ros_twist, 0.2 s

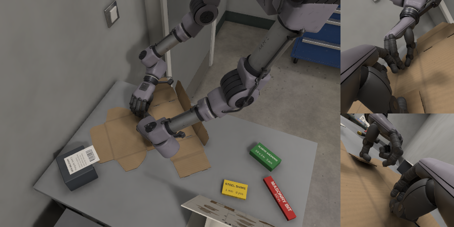R 423 -104 17, 31 41 -86, 51 69 51, 5, tips 16 40 121, 22 60 125, 5 60 126, -12 61 122, -31 62 110. L 410 -6 29, 14 -40 -91, -30 85 -42, 29, tips 16 -16 108, 24 -77 109, 5 -43 75, -11 -40 66, -27 -38 59. Base. Camera 424 706 1012, -9 -62 -78, -98 21 -5

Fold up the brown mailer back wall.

right_twist: {linear: {x: 0.000, y: 0.000, z: 0.000}, angular: {x: 0.00, y: 0.00, z: 0.00}}
right_gripper: {position: 0.047}
right_thumb: {thumb_x: 0.000, thumb_y: 0.000, thumb_z: 0.000}
right_index: {index_x: 0.000, index_y: 0.000, index_z: 0.000}
right_middle: {middle_x: 0.000, middle_y: 0.000, middle_z: 0.000}
right_ring: {ring_x: 0.000, ring_y: 0.000, ring_z: 0.000}
right_little: {little_x: 0.000, little_y: 0.000, little_z: 0.000}
left_twist: {linear: {x: -0.001, y: -0.003, z: 0.001}, angular: {x: 0.00, y: 0.00, z: 0.00}}
left_gripper: {position: 0.029}
left_thumb: {thumb_x: -0.006, thumb_y: 0.003, thumb_z: -0.001}
left_index: {index_x: 0.000, index_y: 0.000, index_z: 0.000}
left_middle: {middle_x: 0.000, middle_y: 0.000, middle_z: 0.000}
left_ring: {ring_x: 0.000, ring_y: 0.000, ring_z: 0.000}
left_little: {little_x: 0.000, little_y: 0.000, little_z: 0.000}
cmd_vel: {linear: {x: 0.000, y: 0.000}, angular: {z: 0.00}}
